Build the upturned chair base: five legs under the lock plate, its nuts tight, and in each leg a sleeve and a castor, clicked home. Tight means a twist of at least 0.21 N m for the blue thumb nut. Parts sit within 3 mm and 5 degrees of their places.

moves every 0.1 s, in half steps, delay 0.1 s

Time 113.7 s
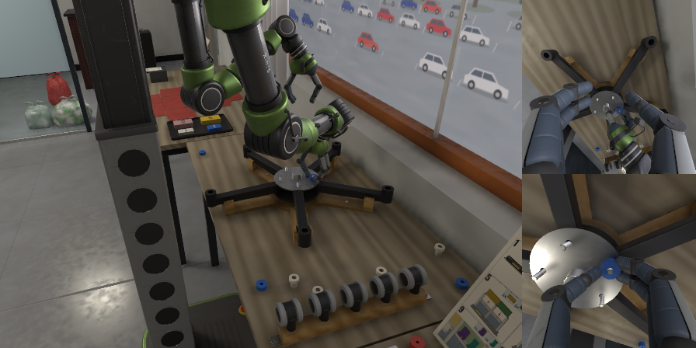C530 R539658526500600500580500439018t500482644i512518645m488516645e505584446 L534609574500600500598500478047t500532646i512469646m488468646e455589528

R500498498500550500500t500526486i500480491m500480491
R498498498500578500500t500528485i500479491m500479491
R498498498500592500500t500529484i500476490m500477490
R498498498500592500500t500530484
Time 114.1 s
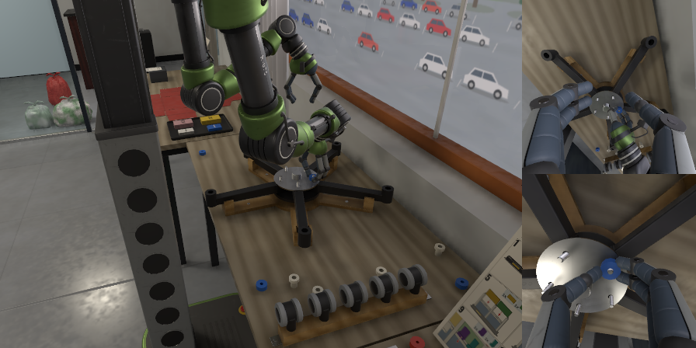C530 R539658526500600500557500418017t500483643i512517645m488516645e502585443 L534609574500600500598500478047t500532646i512469646m488468646e455589528

R498496498502572500500
R496496497502544500500i500477490
Rt500529484i500478490
hold
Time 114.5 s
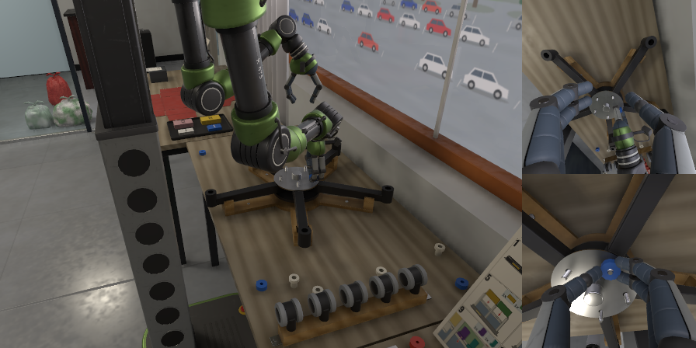C530 R540658526500600500523500403016t500483643i512516645m488516645e498587438 L534609574500600500598500478047t500532646i512469646m488468646e455589528

Rt500528485i500479490m500478490
hold
R497498495500508500500
R497498495500534500500
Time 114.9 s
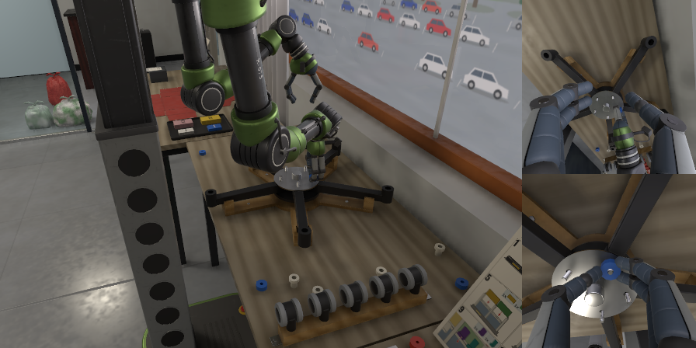C530 R540658526500600500522500402017t500483643i512516645m488516645e497587437 L534609574500600500598500478047t500532646i512469646m488468646e455589528

R496498497500564500500
R496498497500584500500
R494498497502588500500
R494498497502564500500
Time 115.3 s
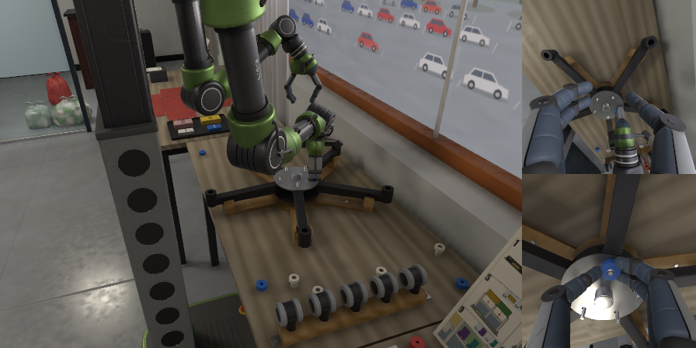C530 R540658527500600499488499401017t500483643i512516645m488517645e495587436 L534609574500600500598500478047t500532646i512469646m488468646e455589528

R492498497502538500500m500476489
hold
hold
hold
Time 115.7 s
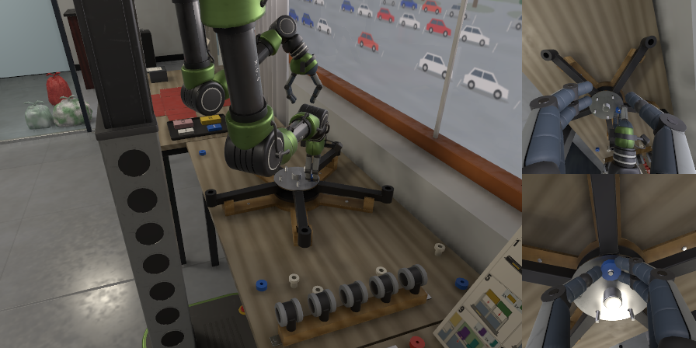C530 R540658526501600500468500405017t500483643i512516645m488517645e494588434 L535609573500600500598500478047t500532646i512469646m488468646e455589528

hold
Rt500515494i500489496m500487496
Rt500499500i500499500m500499500
Rt500499500i500501500m500501500
